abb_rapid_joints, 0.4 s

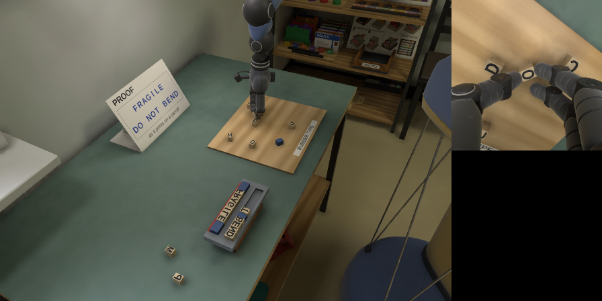R joints 106 69 -126 124 -70 -9 -121, 555 -450 38, 2 -3 -100, -11 -99 3, 13, tips 0 -18 176, 15 19 178, -15 15 177. Torso joints 666. Camera 783 595 797, -7 -75 -66, -99 14 -4
MoveAbsJ [106.0,68.6,-126.3,124.3,-69.9,-9.1,-120.8], vmax, fine, tool0;
g_MoveTo 12.9;
Set_thumb [0.0,-18.2,176.0];
Set_index [15.2,19.3,178.4];
Set_middle [-15.2,15.2,176.9];
Set_torso [665.8];

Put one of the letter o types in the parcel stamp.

MoveAbsJ [107.2,69.1,-125.5,125.0,-71.5,-8.1,-120.4], vmax, fine, tool0;
g_MoveTo 0.0;
Set_thumb [0.0,-8.0,172.5];
Set_index [15.2,6.7,174.2];
Set_middle [-15.2,10.0,175.1];
